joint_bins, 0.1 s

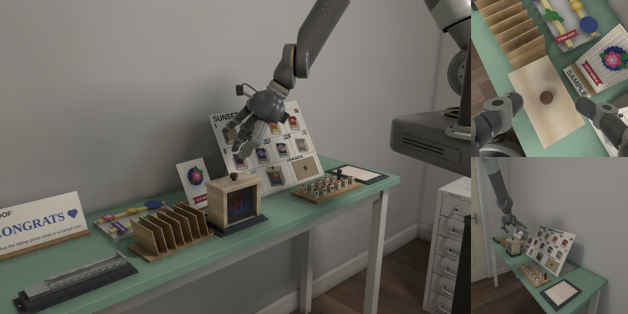R joints -29 26 18 126 84 8 -29, 407 444 216, 17 51 -84, 97 -24 5, 59, tips 0 -42 176, 30 118 163, 0 40 178, -30 122 160. Torso joints 830. Camera -643 906 538, 88 -38 -29, -39 -92 -1

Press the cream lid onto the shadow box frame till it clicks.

121 119 118 131 107 136 146 100 128 128 128 128 130 126 128 128 128 128 128 128 128
